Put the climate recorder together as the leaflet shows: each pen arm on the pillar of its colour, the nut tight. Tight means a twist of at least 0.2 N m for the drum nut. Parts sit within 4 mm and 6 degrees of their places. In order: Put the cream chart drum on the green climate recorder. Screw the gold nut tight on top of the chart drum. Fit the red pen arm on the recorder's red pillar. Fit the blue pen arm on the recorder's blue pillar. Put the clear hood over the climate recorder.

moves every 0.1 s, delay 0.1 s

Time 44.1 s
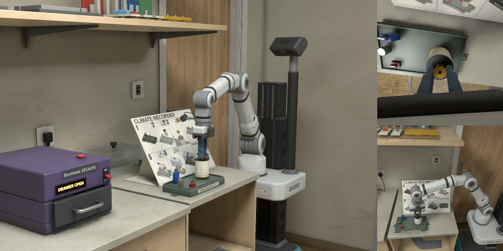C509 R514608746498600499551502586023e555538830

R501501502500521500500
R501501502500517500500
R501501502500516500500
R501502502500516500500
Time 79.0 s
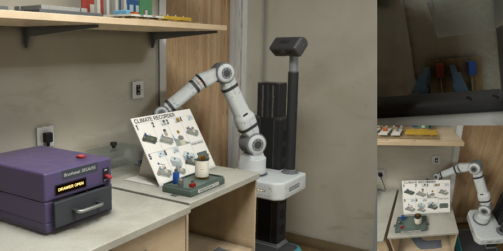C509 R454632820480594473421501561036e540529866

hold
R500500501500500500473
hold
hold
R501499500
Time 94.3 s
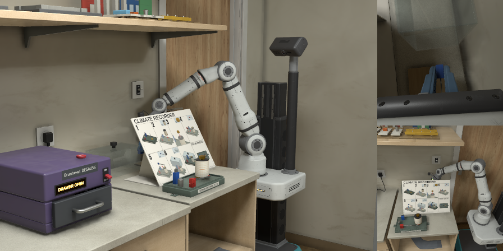C509 R442616826464588469422490562014e544527871

R503450479
R504451476500499499500
R505452475
R506453473
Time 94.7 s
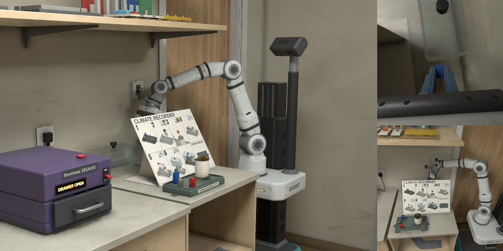C509 R444591816465588469422490561014e550525869

R508454471499499499500
R510456469
R512460466499499499500
R514463463
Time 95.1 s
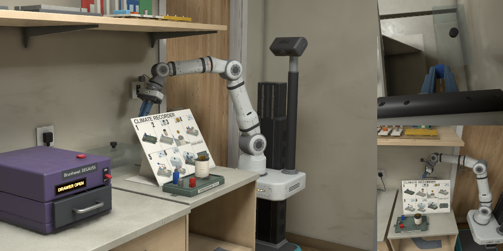C509 R448571803466588468421491561014e549526865

R516469459499499499500
R519476456
R521489453499499499500
R523500452499498499500
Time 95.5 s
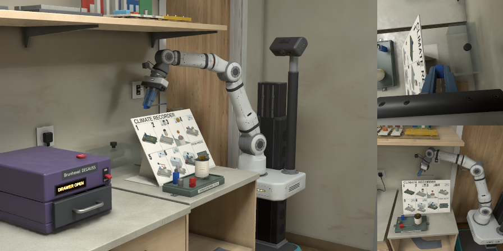C509 R456559785467589467420493560014e547528857

R523511453
R523518455498499499500
R522524457
R521527458499499499500
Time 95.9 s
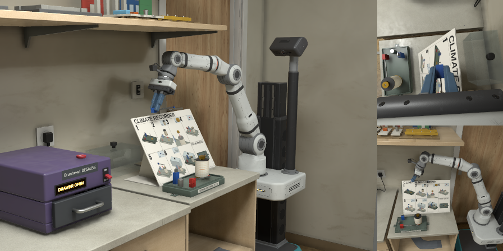C509 R465564766469589466419495559014e548530850

R521530459499499499500
R520532461499499499500
R521533463499499499500
R520534463499499499500
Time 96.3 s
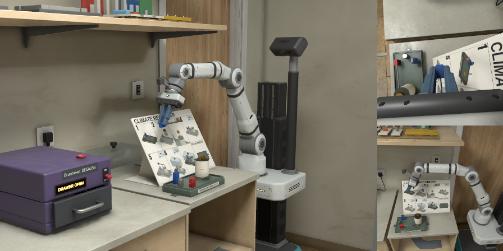C509 R474576748471589464419497558014e548534842

R520534463498499499500
R519535464
R516539471499500499500
R512541478
